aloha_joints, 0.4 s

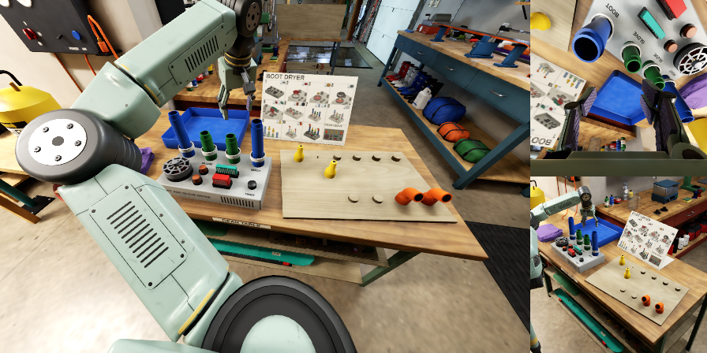R joints -66 114 69 89 84 102 117, 756 184 267, 27 20 -94, -60 80 0, 72. Torso joints 608. Base. Camera 236 12 519, 69 11 -72, 16 -99 0
[-1.151, 1.984, 1.202, 1.548, 1.464, 1.774, 2.038, 0.60, 0.608, 0.000, 0.000, 0.000]

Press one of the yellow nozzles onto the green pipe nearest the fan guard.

[-0.835, 2.039, 1.303, 1.257, 1.359, 1.895, 1.866, 0.60, 0.608, 0.000, 0.000, 0.000]
